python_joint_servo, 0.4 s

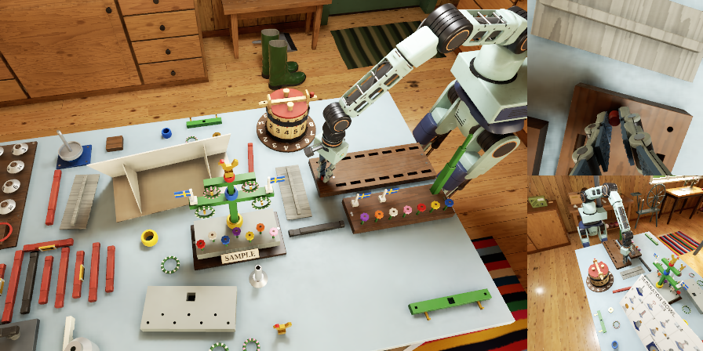R joints -19 66 -9 72 13 43 -25, 618 143 24, 0 1 -100, 50 -87 -1, 14. Torso joints 435. Base. Camera 973 871 1108, -11 -57 -81, -98 19 0
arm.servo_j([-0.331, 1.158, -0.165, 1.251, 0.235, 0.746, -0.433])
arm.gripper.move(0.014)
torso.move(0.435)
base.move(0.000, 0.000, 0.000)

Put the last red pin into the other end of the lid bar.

arm.servo_j([-0.333, 1.118, -0.166, 1.274, 0.228, 0.763, -0.439])
arm.gripper.move(0.000)
